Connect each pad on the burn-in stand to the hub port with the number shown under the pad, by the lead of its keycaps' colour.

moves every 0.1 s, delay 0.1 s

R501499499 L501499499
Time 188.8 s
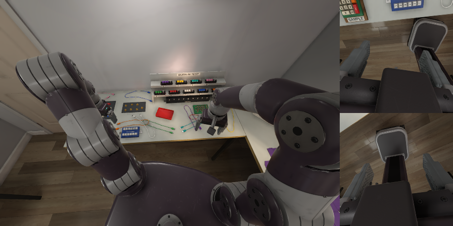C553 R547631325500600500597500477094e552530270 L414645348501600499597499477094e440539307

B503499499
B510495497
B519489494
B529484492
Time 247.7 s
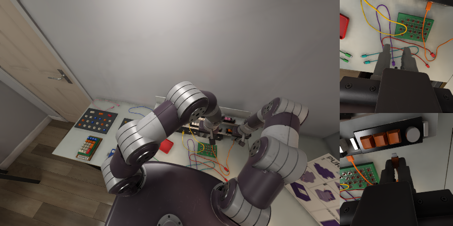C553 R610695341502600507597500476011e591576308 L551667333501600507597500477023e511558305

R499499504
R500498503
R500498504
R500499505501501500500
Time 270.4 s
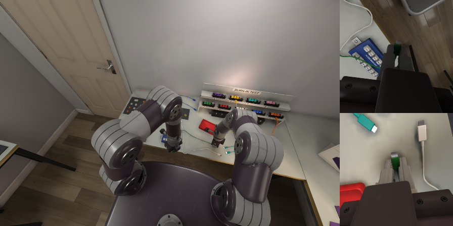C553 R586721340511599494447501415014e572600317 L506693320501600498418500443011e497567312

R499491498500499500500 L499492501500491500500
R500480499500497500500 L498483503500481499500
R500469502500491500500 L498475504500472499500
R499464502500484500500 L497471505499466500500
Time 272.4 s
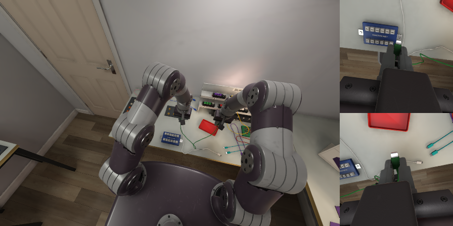C553 R577666354503599512597501475014e565555304 L521668360502600507597500475011e495554322

hold
R499499499
hold
hold
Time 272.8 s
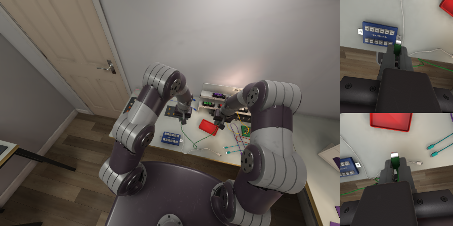C553 R576666355502599513597501476014e565555305 L521667360501600507597501476011e495555322

hold
R499500499 L498500499
hold
R499499499 L499499499
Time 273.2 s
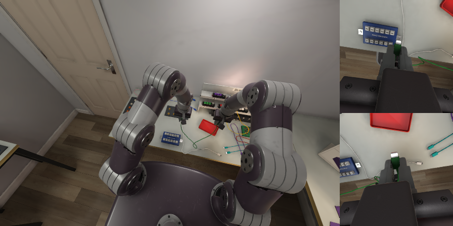C553 R576666355502599512597501476014e565555305 L521668360501600507597501476011e495555322

hold
hold
B503498500
B512492500
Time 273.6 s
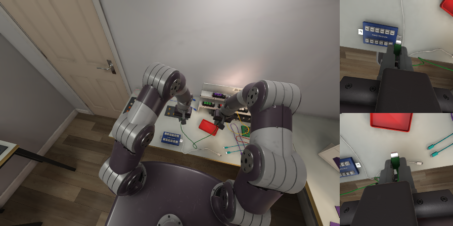C553 R576666355502599513597501476014e565555305 L521667360501600507597500476011e495555322

B525484501
B536477501
B544471501
B548468501
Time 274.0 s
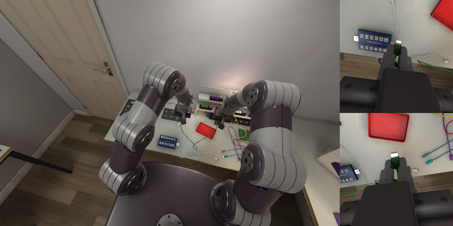C553 R577666356503599513597500476014e565555304 L522667361502600507597500476011e495555321

B547469502
B543473502
B534478501
B522486500
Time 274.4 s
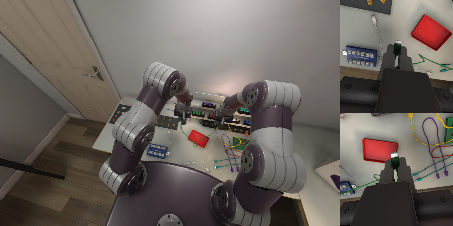C554 R576667354502599512597501476014e562555302 L520668360501600507597501476011e492555319

hold
hold
hold
hold
